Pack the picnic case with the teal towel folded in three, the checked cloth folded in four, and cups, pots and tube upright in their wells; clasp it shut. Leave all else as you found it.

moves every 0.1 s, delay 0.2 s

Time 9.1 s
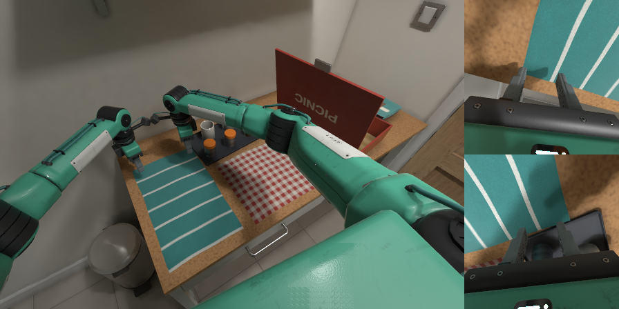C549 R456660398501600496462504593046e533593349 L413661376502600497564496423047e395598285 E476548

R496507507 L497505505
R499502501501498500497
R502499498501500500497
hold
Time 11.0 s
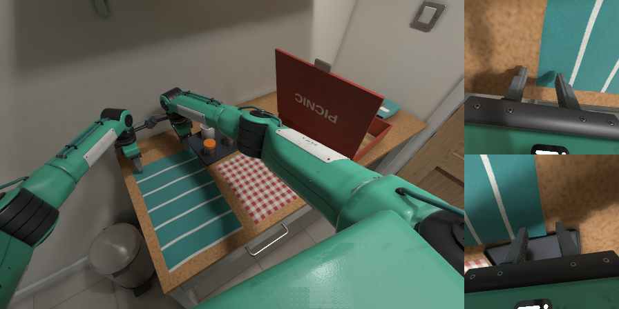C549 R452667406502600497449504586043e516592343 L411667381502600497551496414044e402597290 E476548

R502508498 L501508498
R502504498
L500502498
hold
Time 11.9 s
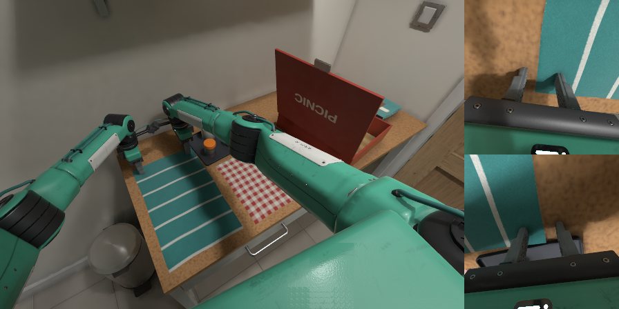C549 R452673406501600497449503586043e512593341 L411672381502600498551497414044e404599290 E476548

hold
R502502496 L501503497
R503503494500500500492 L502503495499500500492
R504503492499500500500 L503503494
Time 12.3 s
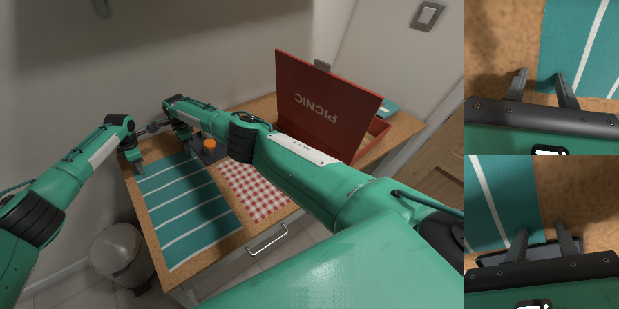C549 R452673406502600497449503586043e511593340 L411672381502600498551497414044e404599290 E476548

R505503492499500499485 L504503492498500499489e502499501
R505503492499500499500 L504503492
R504503493498500500491 L504503492498500499490
R505503493497500499500 L504503492497500498500
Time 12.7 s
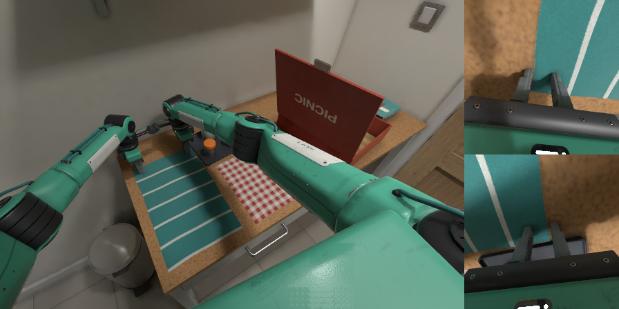C549 R453673405502600497449504586026e514594342 L411672380502600497551497414027e403599289 E476548

R505503493498500499491 L503503493496500498492
R505503493498500499500 L503503493
R504503495498500499500 L503503494497500499500
R503503495498501499495 L502503495498500499495
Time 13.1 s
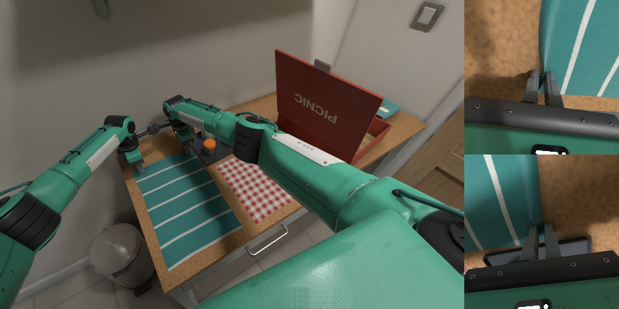C549 R454673403504600494449507586008e515595342 L413672378504600495551493414008e403599289 E476548

hold
L501503496
hold
L501502496
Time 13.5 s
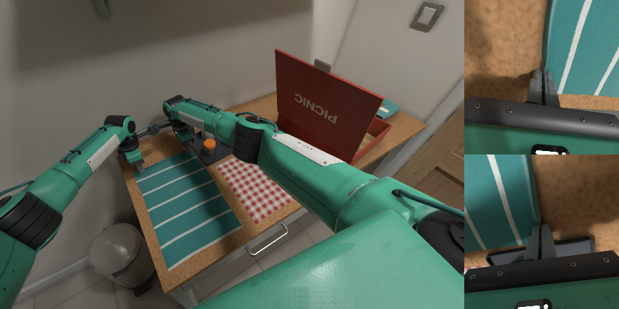C549 R454673402504600492449509586002e514594342 L413672377504600493551492414003e403599289 E476548

R505497493 L503497493
R508491488 L506491489
R510484486e530500513 L507484487
R509482487 L508482486
R506487491 L504488490
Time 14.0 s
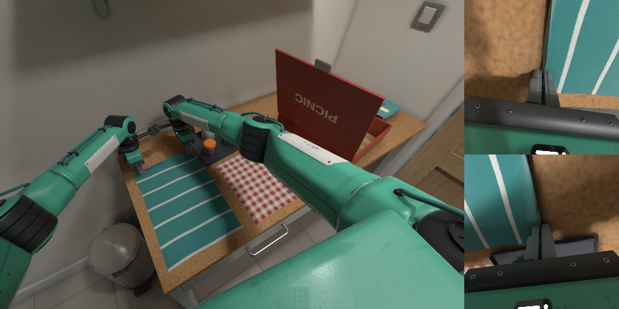C549 R455672400505600492450509586002e521596343 L414671375504600492551491414003e400600287 E476548

hold
L500499499
hold
hold
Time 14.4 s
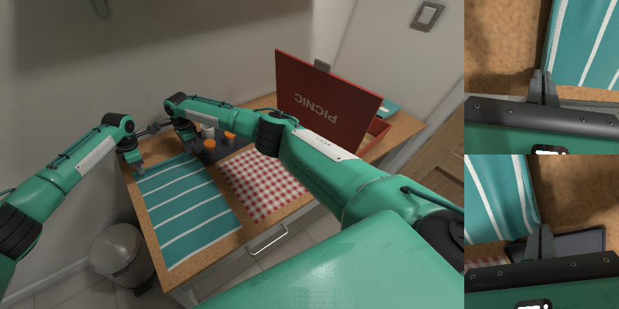C549 R457667397504600492449509586002e529595347 L416666372505600492551491414003e395600284 E476548

hold
R504492493502500501500 L503493494501500501500
R507486488503500502500 L507487488503500502500
R511481484504500502500 L510482483504501502500
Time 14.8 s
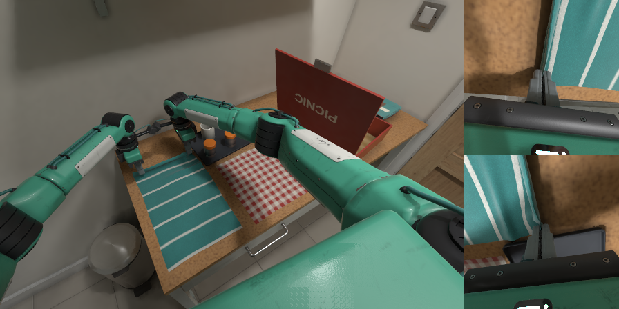C549 R457667397504600492450509586002e529595347 L416666371505600492551491414003e395600284 E476548

R512479481505500503500 L511479480505501502500
R513477478506500503500 L512476478505500503500
R515476475506500504500 L514476475506500504500e480497486
R517478472507500504500 L516480472507500504500
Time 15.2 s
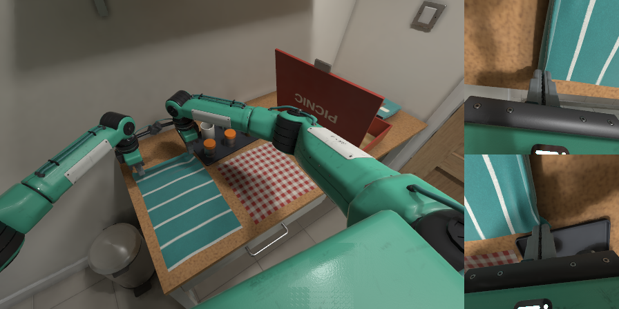C549 R461661391501600498449502586002e543595350 L419659366501600498550498414003e387601278 E476548

R518485470508500505500 L517485470508500504500
R518494470510500506500 L518494469510500506500
R518503471512500507500 L517503470512500508500
R517512471514500508500 L516512471513500508500
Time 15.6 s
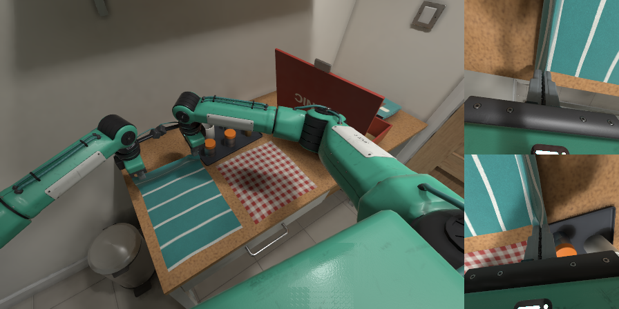C549 R467652380495599509450490586002e560595351 L426651355495599509550510414003e378601271 E476548

R516517473513500508500 L515518473513500507500
R514520476512500507500 L514520475512500507500
R513519479510500506500e522511489 L513519478510500506500
R511517482509500505500 L510517481509500506500
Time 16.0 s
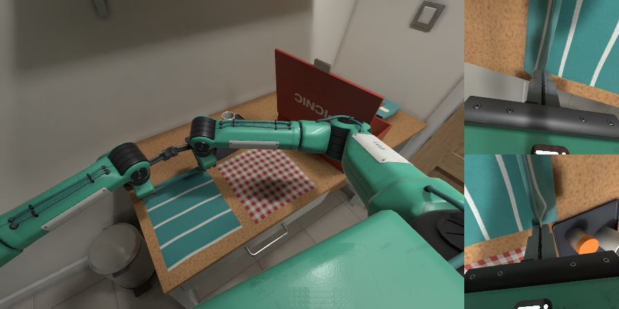C549 R474656369484595527452469582002e575600347 L433655343484595527548531418003e375606263 E476548

R509514484508500504500 L508514484508500505500
R507511487506500503500 L507511487506500504500
R506508490505500503528 L505509490504500503527
R504505494 L503505494
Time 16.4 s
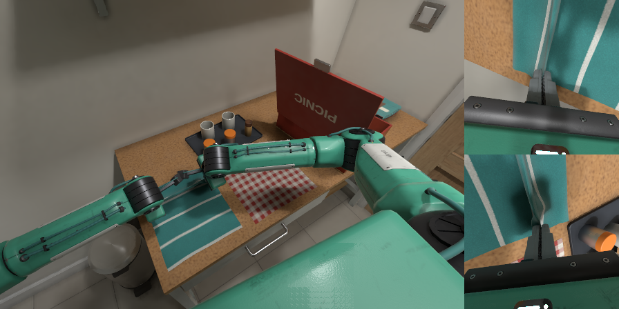C549 R479664361477589539455454577002e584605342 L437662335477589540545546424003e375612258 E476548

L501501497
hold
R500497498 L500497498
R502488494 L502488495
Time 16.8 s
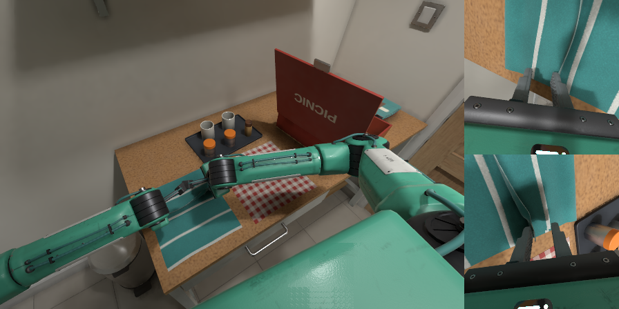C549 R481666358474586543456450574030e586607340 L439665333474587543544550425030e376615257 E476548

R506479489 L506479489
R512477479497500498500 L512477480497500498503
R517481470493500495506 L517481470493500496506e500497502
R522492461489500493500 L522492461489500494500e503503500
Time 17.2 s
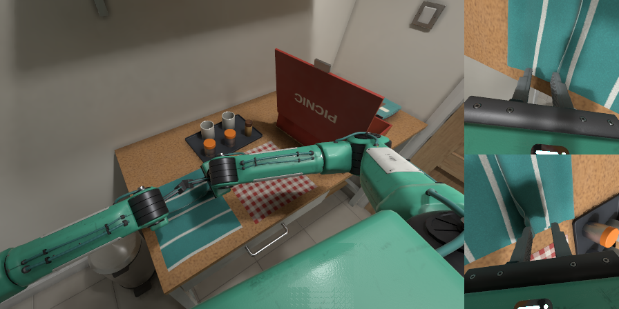C549 R482662356474586543456450575030e588606341 L440661331475587543544550425030e375614257 E476548

R525503455486499491505 L526502456486500492504e506510497
R528509450484499490500 L529508453484500491500
R528510451484500491503 L528510453484499491503
R525514456485500491500 L525513457485499491500
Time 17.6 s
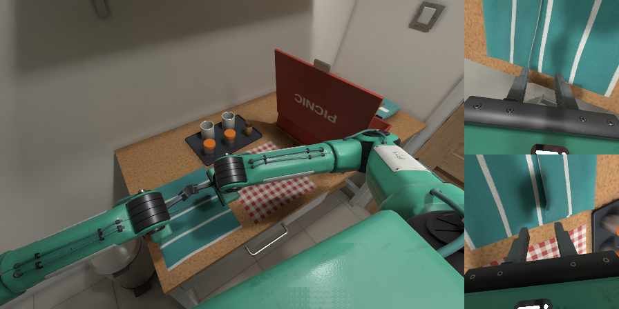C549 R490658342482594530452465580040e591604340 L449657316482594530547535419040e376615257 E476548

R521516463487500492500 L521515464487500492500
R515515472490500494500 L516515473490500494500
R510513481493500496500 L511512481493500496500
R505508489496500497500 L505507489
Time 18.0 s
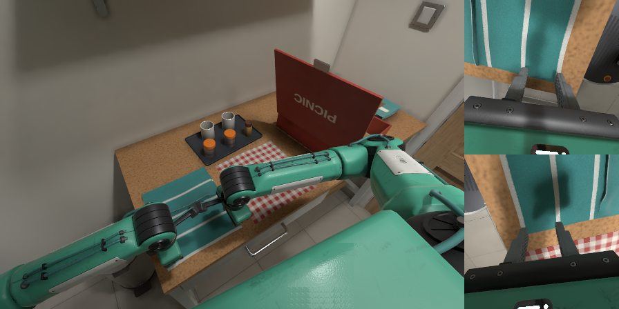C549 R501664324494599510449488585043e594606338 L459662299494599509551511415043e380623253 E476548

R502502495
hold
hold
hold
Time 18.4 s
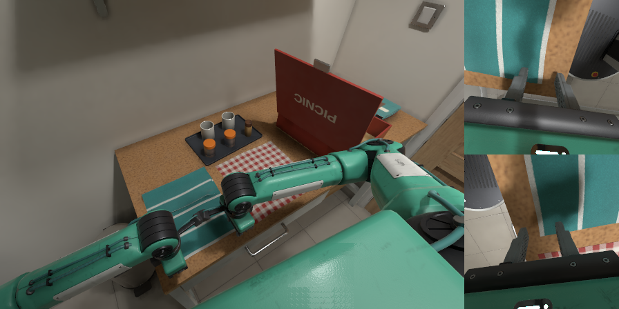C549 R504667319498600503449496586043e595608337 L462666294498600503551504414043e381625251 E476548

hold
R499500500
R499500501 L500500500
hold
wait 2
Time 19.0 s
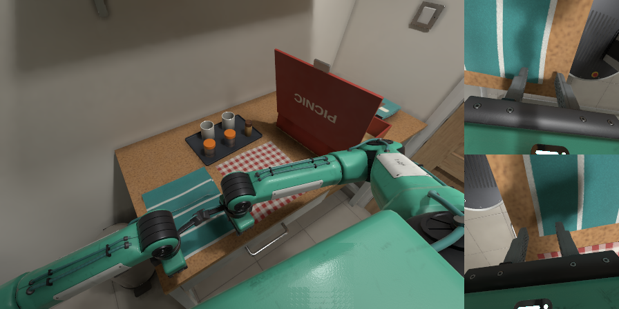C549 R503667319498600503449496586043e594608337 L462666294498600503551504414043e381625251 E476548

R499505501e499499501 L499505500
R498510502e498500501 L498510502
R498512502 L498512502
R499510500 L499510500
R500509499500501500500 L500509499
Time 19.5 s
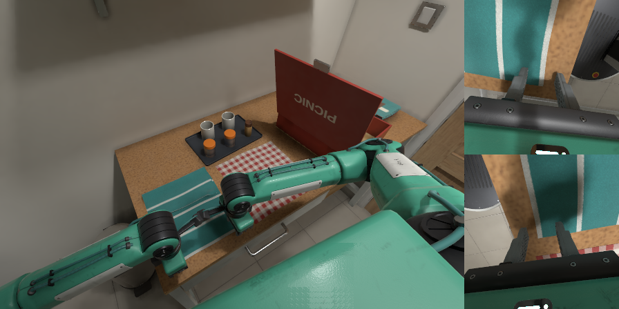C549 R503670320498600503449496586043e594608337 L462668295498600503551504414043e381626251 E476548

R500508499 L500508499
R500505499 L500505499
hold
R500505500500500501500 L500504499499501500500
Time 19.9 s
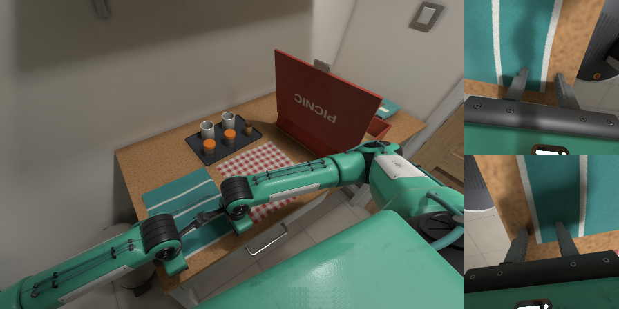C549 R503673320499600503449497586043e594609337 L461672295498600503551504414043e381627250 E476548

hold
R500505499 L500503499
R500505500
R499505501 L499504501501500500500
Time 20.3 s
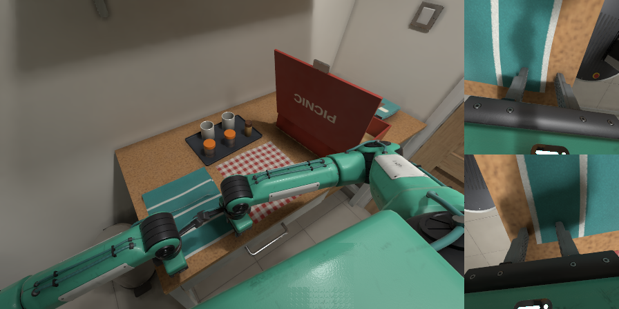C549 R503673321498600502449497586043e594609337 L461672296499600502551503414043e381627250 E476548

R498504503501500501492 L498504502501500501493
R497504504502500501500 L497504504501500501500
R496504506502500501490 L496504506501500501485
R495504508502500502500 L495504507502499501500
R495504508503501502490 L495504506502499501490
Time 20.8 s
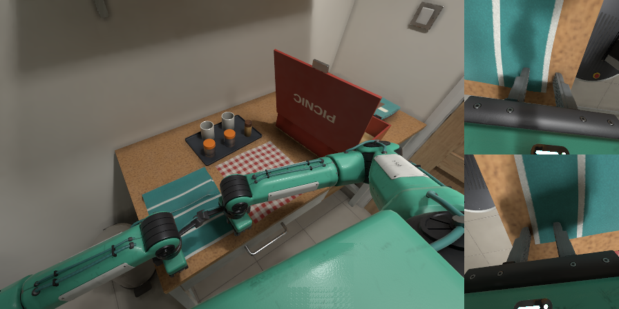C549 R502673321499600502449497586037e593609338 L461672296498600502550503414038e381626251 E476548

R495504508504501502500 L495504507503500502500
R496504508504500502490 L496504505503500502492
R495504508504500503500 L496504505503500502500
R496504507503500502494 L497504503502500502495
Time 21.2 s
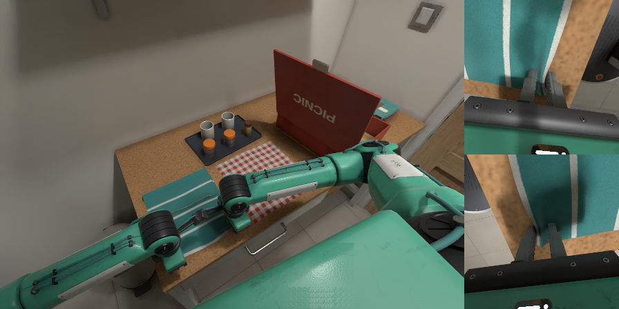C549 R501673323498600504449495586021e592609338 L460672299497600505550505414018e380626251 E476548

R497504506503500502493 L497504503
L498504502501499500500
hold
L498504501
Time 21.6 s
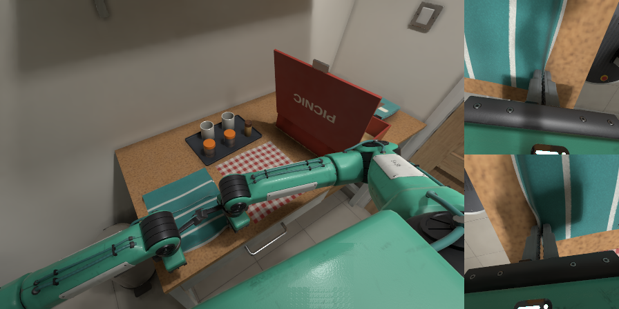C549 R500673324496600507449492586006e593609338 L459672299495600507550508414003e380626251 E476548

R499504503501501501490
hold
R499504502
hold
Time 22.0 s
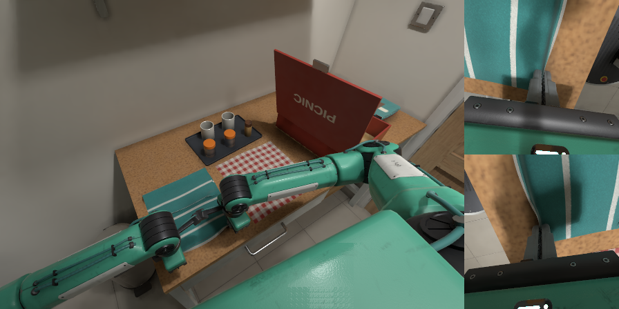C549 R500673324495600508449491586003e593609337 L459672300496600508551509414003e380626251 E476548

hold
R499503503 L498503501
R497498506 L496498505
R494491510 L493491509
R493485511 L492485511
R494483509 L494483509
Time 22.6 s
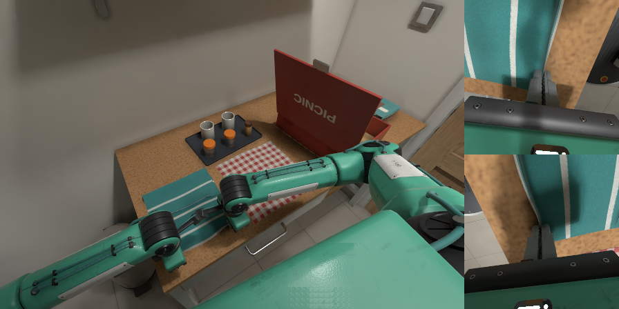C549 R500673325495600508450490586003e593609337 L459672300496600508551509414003e380625251 E476548

R497488505 L497489505
hold
hold
hold
